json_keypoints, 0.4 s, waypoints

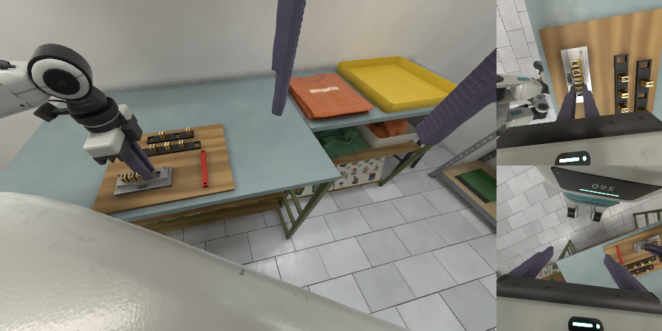R 304 -28 333, 0 0 -100, 0 100 0, 128. L 303 368 58, 0 0 -100, 86 51 0, 16. Base. Camera 141 23 429, 58 19 -80, 31 -95 0
{"right": {"points": [303.5, -28.2, 453.3, 303.5, -102.2, 333.2, 303.5, 45.8, 333.3]}, "left": {"points": [302.6, 368.0, 177.8, 318.4, 377.0, 57.8, 287.3, 358.6, 57.8]}, "base": [0.0, 0.0, 0.000]}

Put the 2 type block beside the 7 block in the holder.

{"right": {"points": [303.6, -27.9, 452.8, 303.6, -101.8, 332.8, 303.5, 46.2, 332.9]}, "left": {"points": [302.9, 367.7, 171.0, 325.1, 380.9, 51.1, 281.2, 354.8, 51.0]}, "base": [0.1, 0.1, 0.001]}
